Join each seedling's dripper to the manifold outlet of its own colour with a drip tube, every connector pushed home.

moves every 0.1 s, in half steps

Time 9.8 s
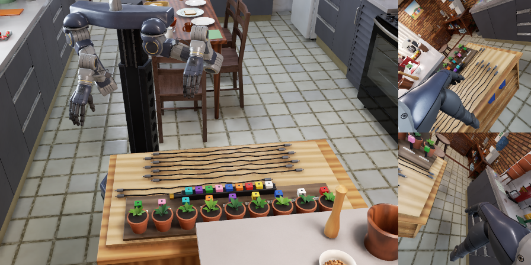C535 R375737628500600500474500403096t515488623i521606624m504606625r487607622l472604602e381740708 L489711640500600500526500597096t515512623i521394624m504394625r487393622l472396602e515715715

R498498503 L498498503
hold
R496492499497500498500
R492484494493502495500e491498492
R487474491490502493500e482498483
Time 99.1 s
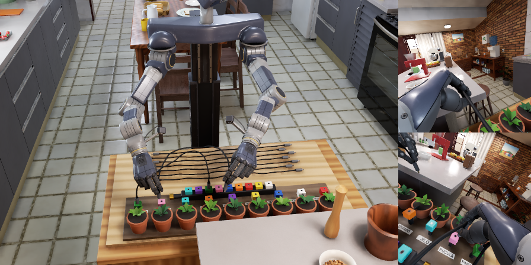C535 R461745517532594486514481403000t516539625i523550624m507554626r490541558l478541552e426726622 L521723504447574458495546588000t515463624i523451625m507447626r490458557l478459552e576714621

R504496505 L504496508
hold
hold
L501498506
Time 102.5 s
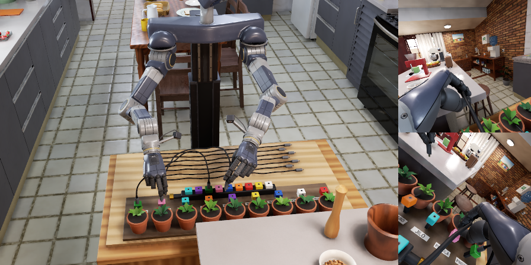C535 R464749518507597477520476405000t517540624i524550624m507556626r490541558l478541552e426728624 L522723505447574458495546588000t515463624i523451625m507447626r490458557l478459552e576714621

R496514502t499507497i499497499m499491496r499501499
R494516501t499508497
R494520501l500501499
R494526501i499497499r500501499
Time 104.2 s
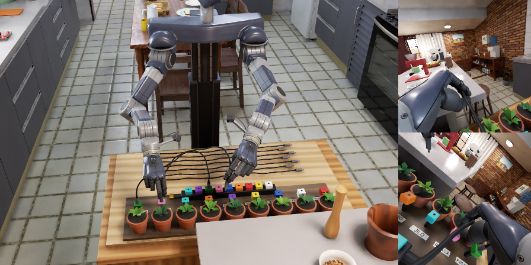C535 R464751517506597476520475405000t517542623i524551625m506556626r490543556l478542551e426729624 L522723505447574458495547588000t515463624i523451625m507447626r490458557l478459552e576714621

hold
hold
R496528502504500501500 L498502503501498498500e509496501
R496522502 L497502512502498497500
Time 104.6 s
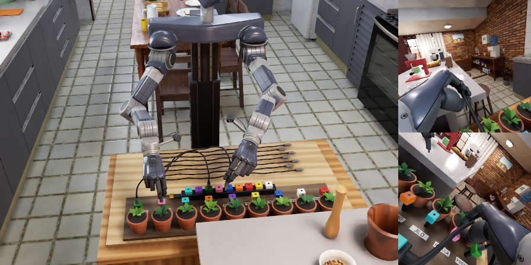C535 R464751517506597476520475405000t517542623i524551625m506556626r490543556l478542551e426729624 L522723506447574458495546588000t515463624i523451625m507447626r490458557l478459552e577713621

R498512503503500499500 L495502521503498495500
R499502504 L493504532506496492500
R501498506500502500500t499504499i499499499m500493497r500499502l501499501 L490504547508496488500
R501494506t498498500i500504500m500499498r500497504l500499503 L488504557511494488500
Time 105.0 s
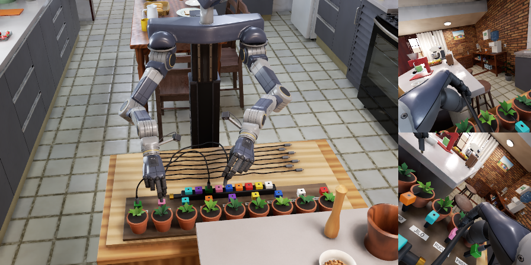C535 R464751517507597476519476405000t517541624i523551625m506556626r490543557l478542551e426729624 L521724512453578460495543590000t515463624i523451625m507447626r490458557l478459552e582715623

R498492506t498491501i501511501m500507499r500498508l500498504 L490504561511494488500
R493490503t498494501i500507501m500503499 L491504564509494487500e517500504
R486484500t498487500i500511500m500510499l501499505 L491504564510494485500e514496505
R478478497502500501500t499496500i500504500m500503500r500500502 L489506563512494486500e507494500
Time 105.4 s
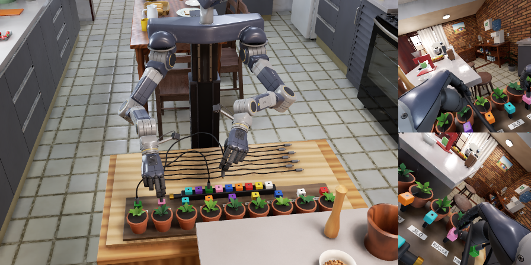C535 R463749518506597476519476405011t515534624i524559626m506560625r490540564l478540556e425728624 L519725523462585463495538592000t515463624i523451625m507447626r490458557l478459552e587716625

R478466497507500500500t500491500i500510500m500509500l501499503 L488508560512494486500
R481452496510500500500t500497500i500504500m500503500r500500501l500500501 L489508558512494486500
R487436498512498501500t500491500i500509500m500509500e501442474 L491514552511494488500
R488428499511498502500t500497500i500502500m500502500e502434472 L492522543511496491500
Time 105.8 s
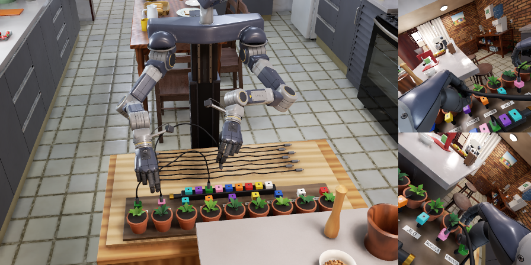C535 R458739516506598483520482404030t515525624i524569625m506569625r490540566l478539559e424720620 L517728537473591469493530595000t515463624i523451625m507447626r490458557l478459552e588716625

R486426500506500499500t500490500i500509500m500509500 L495532533511500495500
R484432502501500496500t500497500i500503500m500503500 L497540522508502498500
R483448508496500488500t500495500i500505500m500505500 L499544512507502500500
R480466511492500480500t501500500i500500499m500499500 L501546506506504502500
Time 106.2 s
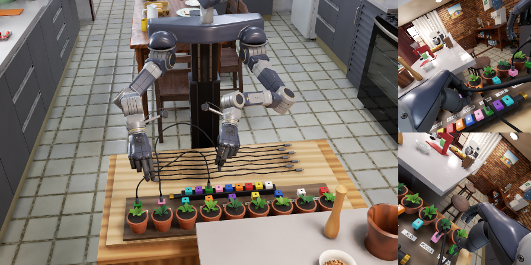C535 R455726516509598485520483403042t514518624i524576626m506576625r490540566l478539559e423712618 L516735542475594474494525597000t515463624i523451625m507447626r490458557l478459552e588719626

R478484514489500473500i500499500m500499500 L501542503503504502500e504516508
R482494516487498469500t500503500i500497500m500497500 L501538503503504502500
R482500516486498467500t500505499i500499500 L501530503503502502500
R480500518486500467500t500503500i500497500m500497500 L502526501503502502500
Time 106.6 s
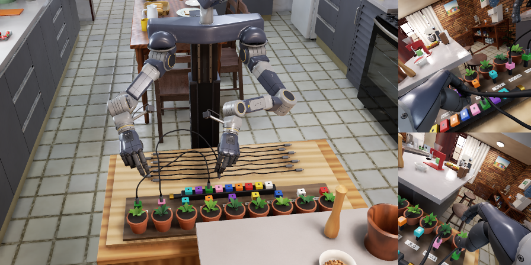C535 R451723519532592476515470406039t515520624i524574625m506574625r490540566l478539559e419721624 L516745542473594479496521598000t515463624i523451625m507447626r490458557l478459552e588723628

R482498519488500468500t500502500i500499500m500499500 L502524501
R483498518488498468500t500506499i500497499m500497499r500500498l501500498 L503522502502502501500
R484500516487498469500t500504500i500496500m500496500r500499500l501500500 L503518502
R484500516488500472500m500495500r500500501 L503514502502500501500
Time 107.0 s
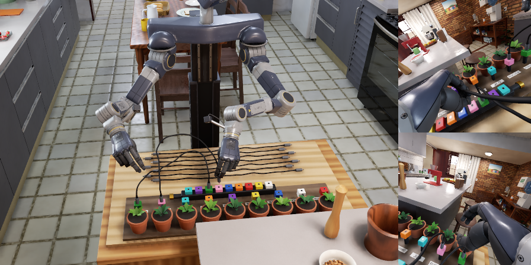C535 R447722522553579468507458409030t515525624i524571625m506570625r490540565l479539558e418731630 L516750542472594480497520598000t515463624i523451625m507447626r490458557l478459552e588725629

R489500512491500477500t500501501i500497501r500500501 L501508503
R494498508495500487500t500501500i499500500m500499500 L501504503
Rt500507499i500497499m500497499r500500498l500500499
R501498503498498499500t499500500i500499500m500500501r500501500l500500501
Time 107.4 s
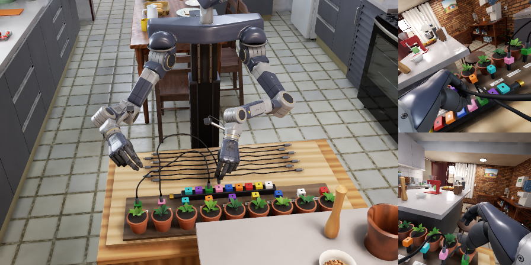C535 R445722523561571464502454411025t515528624i523568625m506567625r490540566l479539559e419735633 L516751542472594481497519598000t515463624i523451625m507447626r490458557l478459552e588726629

Rt500499500r500500501l500500501
R502498504500500500500m500501501r500500501
R502498504
Rm500500499
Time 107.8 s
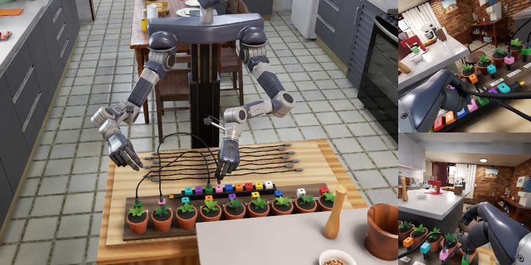C535 R445722523561571465502454411026t515527624i524568625m506567625r490540566l479539560e419735633 L516751542472594481497519598000t515463624i523451625m507447626r490458557l478459552e588726629

hold
hold
R503498502 L502498501
hold
R503498502 L502500501
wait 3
L500498500
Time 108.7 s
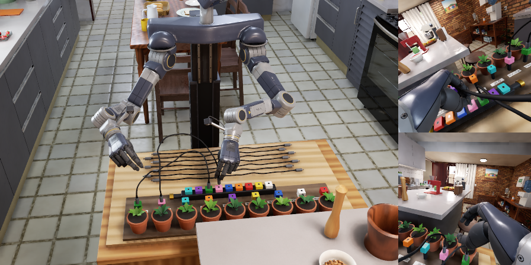C535 R446722523561571465502454411026t515527624i524568625m506567625r490540566l479539560e419735633 L516752542472594481497519598000t515463624i523451625m507447626r490458557l478459552e588726629

L498500499
L498502499
L501504503
L502504504
